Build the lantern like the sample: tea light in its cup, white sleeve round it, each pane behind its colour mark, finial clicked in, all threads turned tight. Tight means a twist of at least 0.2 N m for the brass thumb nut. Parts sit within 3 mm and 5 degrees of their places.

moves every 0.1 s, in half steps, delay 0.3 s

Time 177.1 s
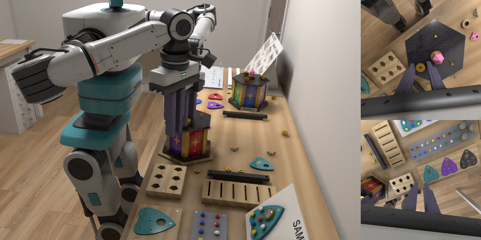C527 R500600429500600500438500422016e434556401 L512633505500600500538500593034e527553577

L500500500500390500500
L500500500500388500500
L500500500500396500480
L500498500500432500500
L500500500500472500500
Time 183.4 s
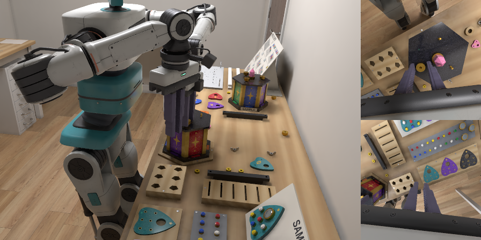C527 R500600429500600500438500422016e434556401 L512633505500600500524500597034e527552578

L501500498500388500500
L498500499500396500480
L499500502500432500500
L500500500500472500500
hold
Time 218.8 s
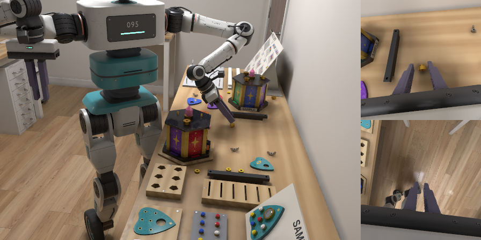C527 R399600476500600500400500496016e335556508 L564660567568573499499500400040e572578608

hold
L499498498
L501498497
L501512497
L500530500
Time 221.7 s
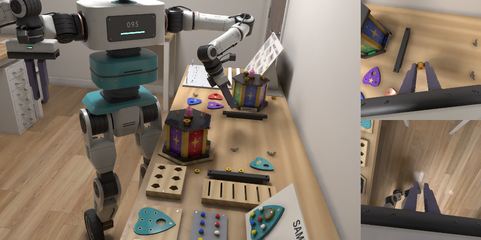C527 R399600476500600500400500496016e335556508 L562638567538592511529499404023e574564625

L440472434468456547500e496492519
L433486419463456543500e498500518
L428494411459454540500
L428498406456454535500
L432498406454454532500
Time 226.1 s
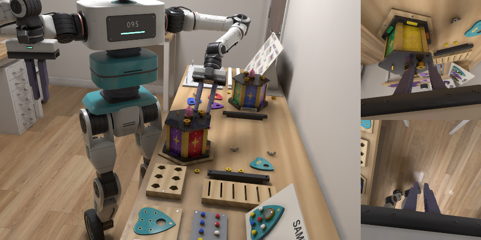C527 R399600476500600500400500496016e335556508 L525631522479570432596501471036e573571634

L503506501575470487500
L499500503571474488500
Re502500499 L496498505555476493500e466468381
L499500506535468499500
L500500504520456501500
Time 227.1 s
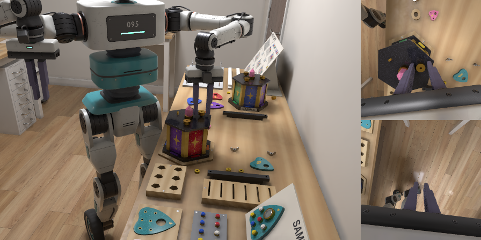C527 R399600476500600500400500496016e335556508 L526632523501600496594500535036e566562587

L500498500501400502500
L499498498501402502500
L498502501501402502500
L500500500500404500500
L500500500500412500500
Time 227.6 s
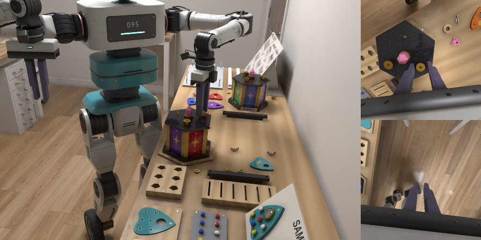C527 R399600476500600500400500496016e335556508 L526632523501600500528500596036e565560586

L500500500500432500500
L500500500500454500500
L500500500500476500500
hold
hold
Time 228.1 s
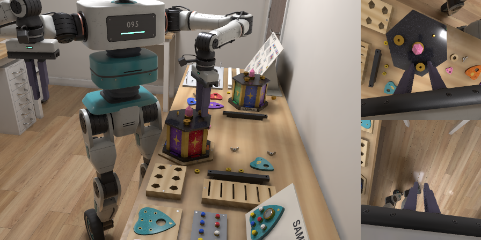C527 R399600476500600500400500496016e335556508 L526632523500600501454500589036e566561586

L500502500500516500500
L499502498500528500478
L499502498500522500500
hold
hold
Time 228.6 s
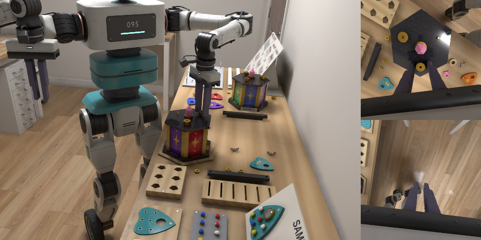C527 R399600476500600500400500496016e335556508 L526632523500600501454499589036e565561586

hold
hold
hold
hold
L501500502500546500500
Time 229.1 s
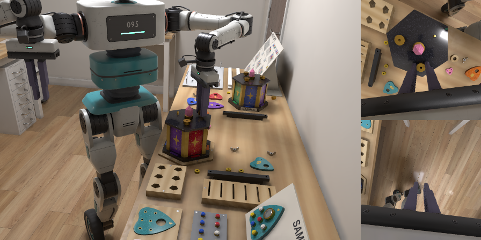C527 R399600476500600500400500496016e335556508 L525632522500600500460500592023e565561586

L501500502500592500500
L500500500500610500500
L500500500500612500500
L500500500500612500500
L500500500498612501500
L500500500498612501500
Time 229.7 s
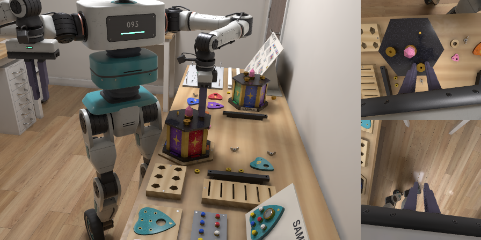C527 R399600476500600500400500496016e335556508 L525632522500600501524499597023e565562585

L500500500500612500500e501498502
L500500500500612500500
L500500500500612500500
L500500500500612500500
L500500500500612500500
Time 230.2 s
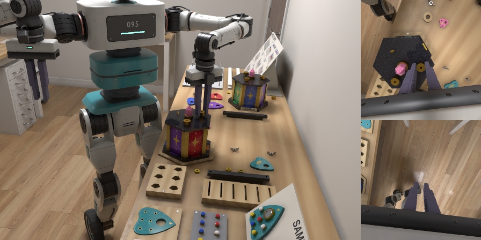C527 R399600476500600500400500496016e335556508 L525632523501600500596499528023e566562586

L500500500501612502500
Re500502500 L500500500501610502500e500496500
L500500500500610500500
L500500500500612500500
L500500500500612500500
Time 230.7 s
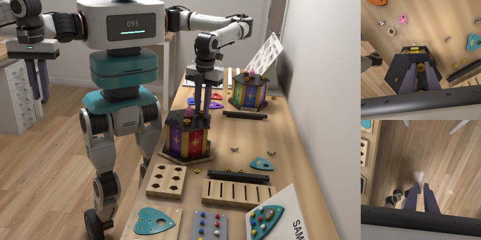C527 R399600476500600500400500496016e335556508 L526632522500600500572500431023e566563586

L500500500500612500500
L500500500500612500500
L500500500500612500500
L500500500500612500500e498496497
L500500500500612500500
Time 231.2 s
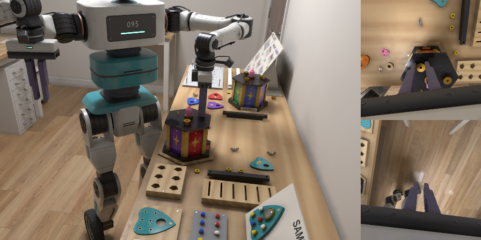C527 R399600476500600500400500496016e335556508 L526632522500600500476500403023e566564586

L500500500500612500500
L500500500500612500500
L500500500500612500500
L500500500500604500511
L500500500500562500500
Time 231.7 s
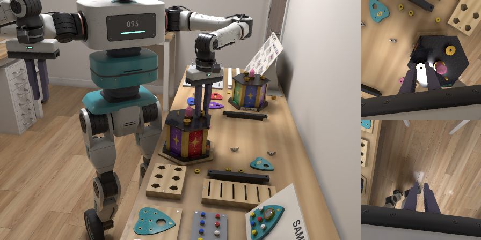C527 R399600476500600500400500496016e335556508 L526632522500600500404500472023e566564586

L500500500500512500500
Re500502500 L500500500500454500500e500492500
L500500500500410500500
L500498500500392500500
L501500502500388500500
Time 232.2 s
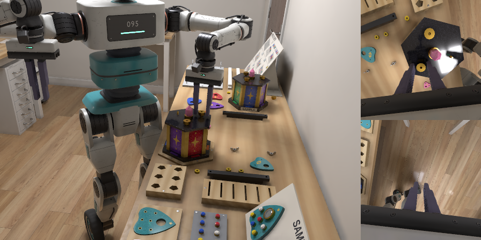C527 R399600476500600500400500496016e335556508 L526632522500600500403500524034e566564586

L500500500500388500500
L500500500500388500500
L500500500500388500500e499496498
L500500500500390500500
L500500500500390500500
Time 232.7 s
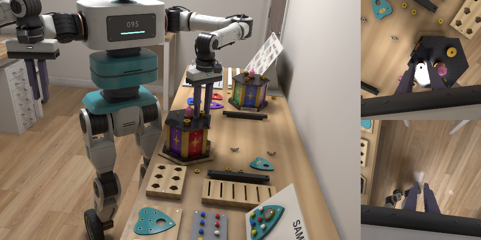C527 R399600476500600500400500496016e335556508 L526632522500600500428500430034e566564586

L500500500500388500500
L500500500500388500500e499496498
L500500500500388500500
L500500500500388500500
L500500500500388500500
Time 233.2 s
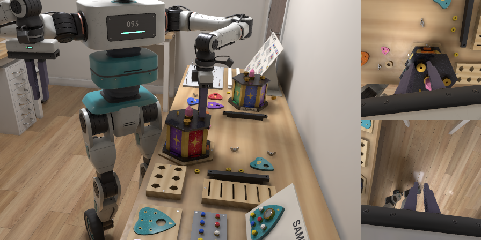C527 R399600476500600500400500496016e335556508 L526632522500600500524500403034e566563586

Re500502500 L500500500500388500500e501494502
L500500500500390500500
L500500500500390500500
L500500500500388500500
L500500500500388500500
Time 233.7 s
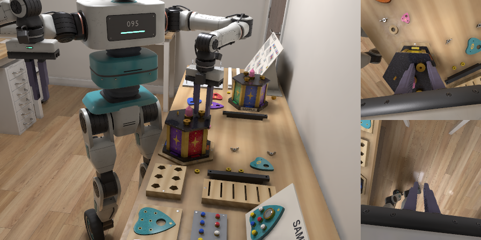C527 R399601476500600500400500496016e335556508 L526632522500600500596500472034e566562586

L500500500500388500500
L500500500500388500500e499496498
L500500500500388500500
L500500500500390500500
L500500500502390499500
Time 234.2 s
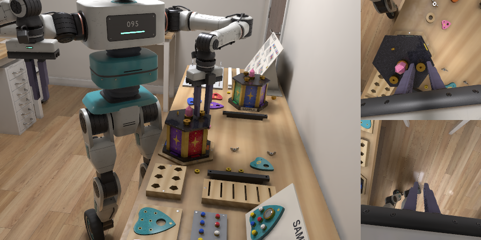C527 R399600476500600500400500496016e335556508 L526632522500600500572500569034e566562586

L500500500502388499500e499494498
L500500500500396500480
L500500500500432500500
L498500501500472500500
hold
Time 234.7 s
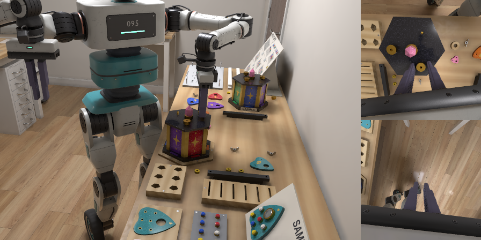C527 R399601476500600500400500496016e335556508 L526632522500600500477500597034e566562586

L500500500
hold
hold
hold
hold
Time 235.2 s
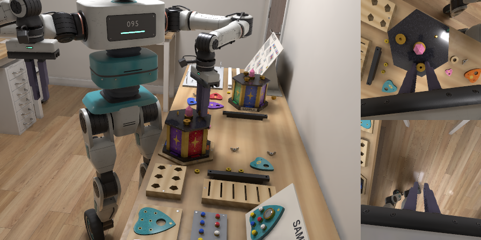C527 R399600476500600500400500496016e335556508 L526632522500600500457500590023e566562586

L500500500500546500500
L500500500500592500500
L500500500500610500500
L500500500500612500500
L500500500500612500500e499498498
L500500500500612500500
L500500500500612500500
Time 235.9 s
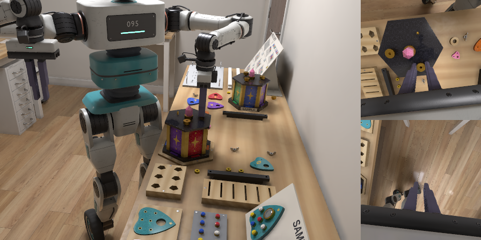C527 R399600476500600500400500496016e335556508 L526632522500600500530500595023e566563586

L500500500500612500500
L500500500500612500500
L500500500500612500500
Re500502500 L500500500500612500500e501496502
L500500500500610500500
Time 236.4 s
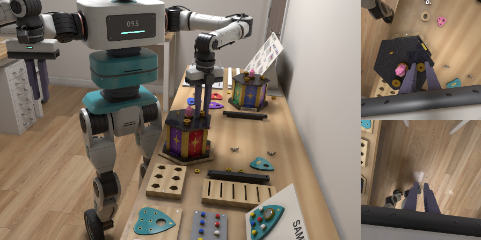C527 R399600476500600500400500496016e335556508 L526632522500600500598500521023e566563586

L500500500500610500500
L500500500500612500500
L500500500500612500500
L500500500500612500500
L500500500500612500500e500498500
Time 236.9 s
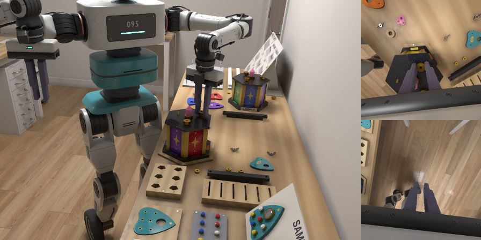C527 R399600476500600500400500496016e335556508 L525632522500600500568500426023e566563586

L500500500500612500500
L500500500500612500500
L500500500500612500500
L500500500500612500500
L500500500500612500500
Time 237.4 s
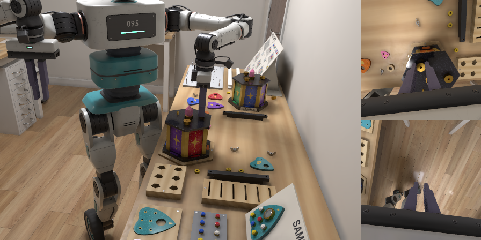C527 R399600476500600500400500496016e335556508 L525632522500600500470500405023e566563586

Re500502500 L500500500500612500500e500496500
L500500500500612500500
L500500500500610500500
L500500500500602500511
L500500500500564500500
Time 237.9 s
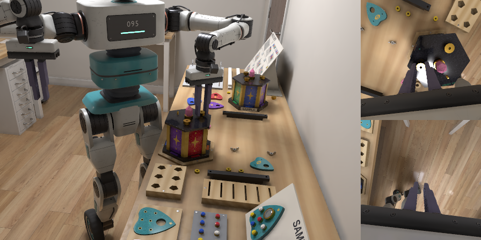C527 R399600476500600500400500496016e335556508 L525633522500600500402500479023e566563586

L500500500500514500500
L500500500500454500500
L500500500500410500500
Re500502500 L500500500500392500500e500494500
L500500500500388500500
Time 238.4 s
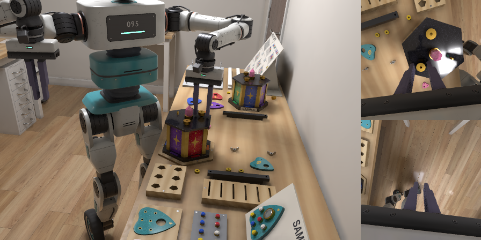C527 R399600476500600500400500496016e335556508 L526633522500600500401500512034e566564586

L500500500500388500500
L500500500501388502500
L500500500501388502500
L500500500500388500500e499496498
L500500500500390500500
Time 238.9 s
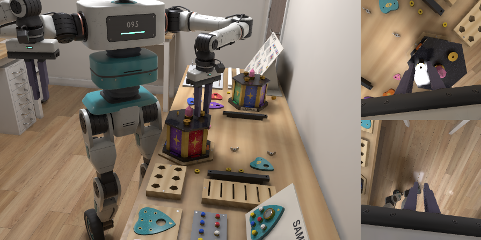C527 R399600476500600500400500496016e335556508 L526633522500600500439500421034e566564586

L500500500500390500500
L500500500500388500500
L500500500500388500500
Re500502500 L500500500500388500500e500492500
L500500500500388500500
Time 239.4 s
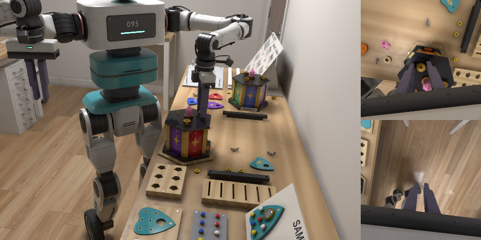C527 R399600476500600500400500496016e335556508 L526633522500600500538500407034e566563586

L500500500500388500500
L500500500500390500500
L500500500500390500500
L500500500500388500500
L500500500500388500500
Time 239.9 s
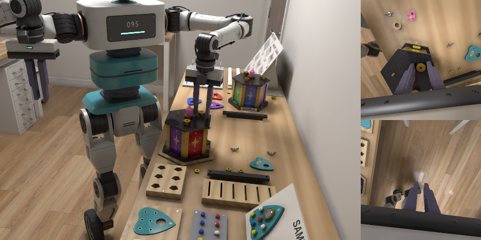C527 R399600476500600500400500496016e335556508 L526633522500600500599500486034e566563586

L500500500502388499500e499492498
L500500500502388499500
L500500500500388500500
L500500500500388500500
L500500500500390500500
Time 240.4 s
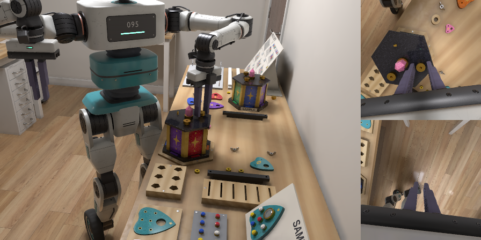C527 R399600476500600500400500496016e335556508 L526633522500600500561500579034e566562586

L500500500500390500500
L500500500500396500480
L500500500500432500500e499494498
L500500500500472500500
hold
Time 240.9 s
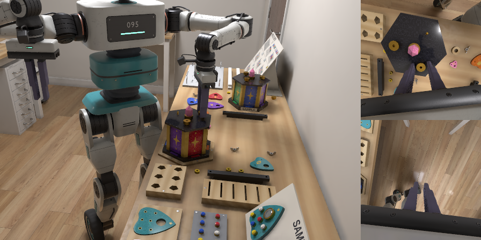C527 R399600476500600500400500496016e335556508 L526633522500600500465500594034e566562586

hold
hold
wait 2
L500500500500546500500
L500500500500592500500
L500500500500610500500
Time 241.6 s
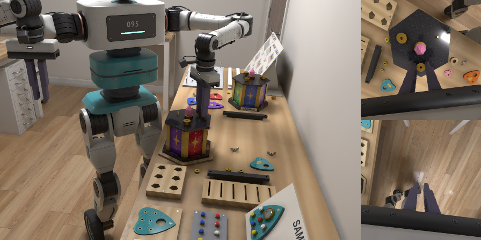C527 R399600476500600500400500496016e335556508 L526632522500600500453500589023e566562586

L500500500500612500500
L500500500500612500500
L500500500500612500500e499498498
L500500500500612500500
L500500500500612500500
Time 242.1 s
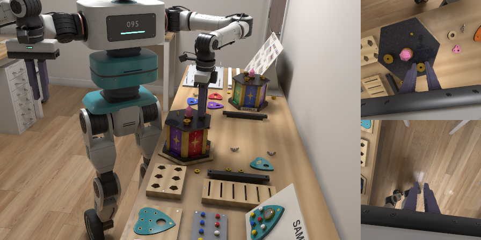C527 R399600476500600500400500496016e335556508 L526633522500600500546500589023e566563586

L500500500500612500500
L500500500500612500500
L501500502500612500500
Re500502500 L501500502500612500500e501496502
L501500502500610500500
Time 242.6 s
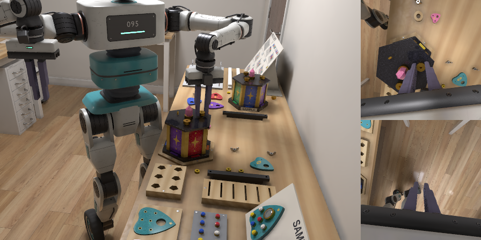C527 R399600476500600500400500496016e335556508 L526633522500600500600500504023e566563586

L501500502500610500500
L501500502500612500500
L500500500500612500500
L500500500500612500500
L500500500500612500500e500498500
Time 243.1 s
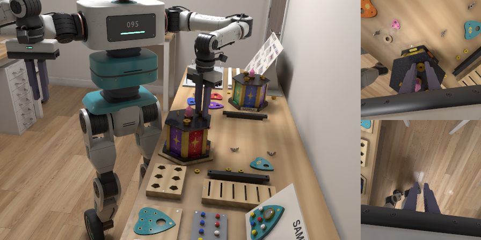C527 R399600476500600500400500496016e335556508 L525633522500600500554500416023e566563586

L500500500500612500500
L500500500500612500500
L500500500500612500500
L500500500500612500500
Re500502500 L500500500500612500500e500496500
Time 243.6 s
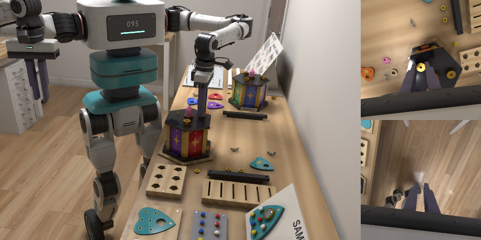C527 R399600476500600500400500496016e335556508 L525633522500600500454500411023e566564586

L500500500500612500500
L500500500500610500500
L500500500500602500511
L500500500500564500500
L500500500500514500500
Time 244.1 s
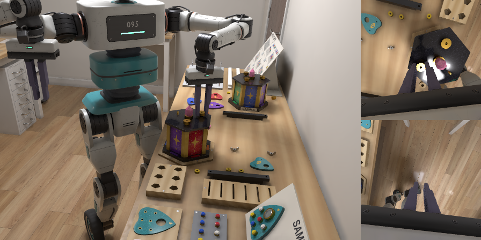C527 R399600476500600500400500496016e335556508 L526633522500600500400500495023e566564586

L500500500500454500500
L500500500500410500500e499496498
L500500500500392500500
L500500500500388500500
L500502500500388500500
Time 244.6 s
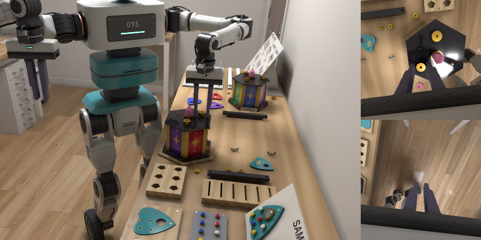C527 R399600476500600500400500496016e335556508 L526633522500600500401500489034e566564586

L500500500500388500500e500496500
L500500500500388500500
L500500500500388500500
L500502500500390500500
Re500502500 L500500500500390500500e501496502
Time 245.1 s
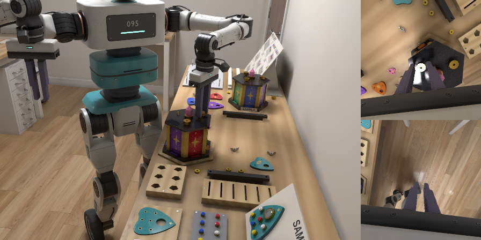C527 R399600476500600500400500496016e335555508 L526633522500600500460500408034e566563586

L500500500498388501500
L500500500500388500500
L500500500500388500500
L500500500500388500500
Re500502500 L500500500500388500500e500494500
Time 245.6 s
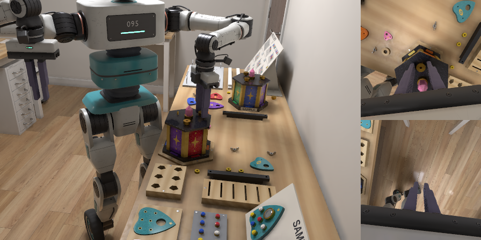C527 R399600476500600500400500496016e335556508 L526633522500600500559500419034e566563586

L500500500500388500500
L500498500500390500500
L500498500500390500500
L500500500500388500500
L500500500500388500500
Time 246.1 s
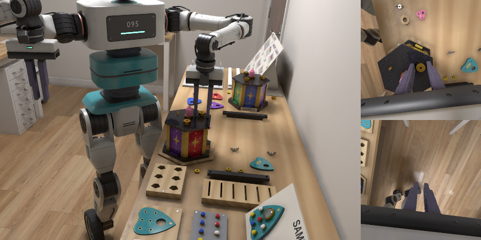C527 R399600476500600500400500496016e335556508 L526633522500600500599500511034e566563586

L500500500500388500500e499496498
L500500500500388500500
L500500500500388500500
L500502500502390499500
L500500500502390499500e498494497
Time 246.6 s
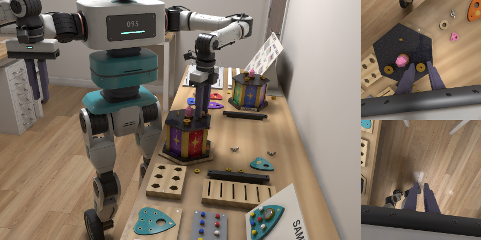C527 R399600476500600500400500496016e335556508 L526633522500600500540500592034e566563586

L500500500500396500480
L500498500500432500500
L500500500500472500500
hold
hold
